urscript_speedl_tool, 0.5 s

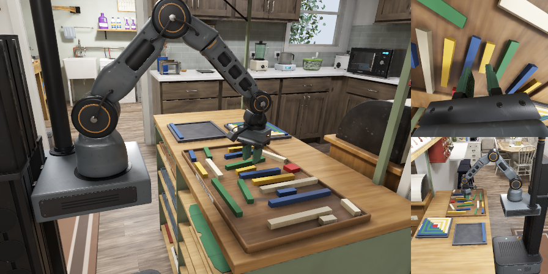R 159 366 800, 0 100 0, -77 0 64, 26. Base. Camera 435, 1 35 94, 100 -2 0

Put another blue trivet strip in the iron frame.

speedl(in_tool([0.052, -0.229, 0.002, -0.01, 0.01, 0.49]), a=5)
rq_move(185)
set_base([0.000, 0.000, 0.000])
